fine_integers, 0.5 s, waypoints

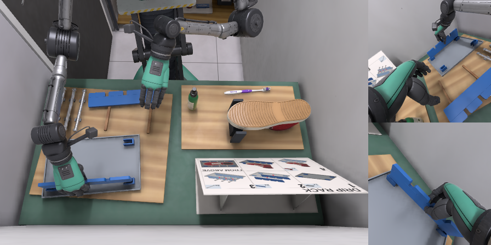R 616 -331 83, 1 -4 -100, 99 14 1, 5, tips 15 37 124, 21 58 126, 4 55 125, -13 51 121, -28 53 109. L 384 -86 177, 5 -20 -98, -94 34 -11, 74, tips 15 -2 124, 21 -92 126, 4 -91 125, -13 -92 122, -27 -92 108. Base. Camera 782 -60 911, -35 9 -93, 19 98 3
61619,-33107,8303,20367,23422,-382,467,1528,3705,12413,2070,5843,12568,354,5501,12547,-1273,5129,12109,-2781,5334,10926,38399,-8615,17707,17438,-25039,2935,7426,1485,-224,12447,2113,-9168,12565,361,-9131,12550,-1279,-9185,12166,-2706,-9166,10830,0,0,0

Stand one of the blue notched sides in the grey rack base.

61730,-32779,7435,20465,23499,-22,0,1529,5636,11683,1987,4633,12060,400,4991,12331,-1182,4879,12023,-2775,5408,10926,38388,-8620,17703,17438,-25038,2936,7386,1474,-208,12449,2118,-9149,12567,359,-9170,12549,-1274,-9242,12165,-2731,-9367,10818,4,-14,0
